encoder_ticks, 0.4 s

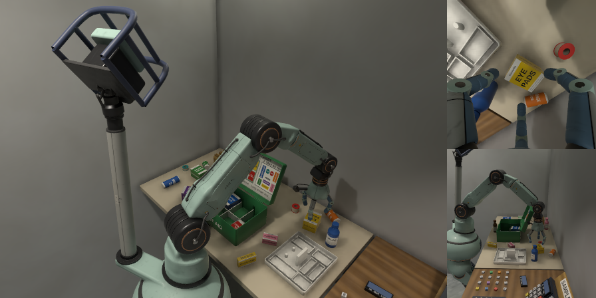R joints 35 35 88 6 51 -34, 447 -315 99, 0 0 -100, 100 -7 0, 85, tips 0 -51 146, 44 25 147, -43 25 147. Torso joints 277. Base. Camera -546 -413 962, 76 40 -51, 46 -89 -1
2441,2445,3047,2117,2629,1660,85,0,-51,146,44,25,147,-43,25,147,277,0,0,2048

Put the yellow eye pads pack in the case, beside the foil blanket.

2435,2487,3042,2115,2596,1675,84,0,-50,146,43,24,147,-42,24,147,277,0,0,2048
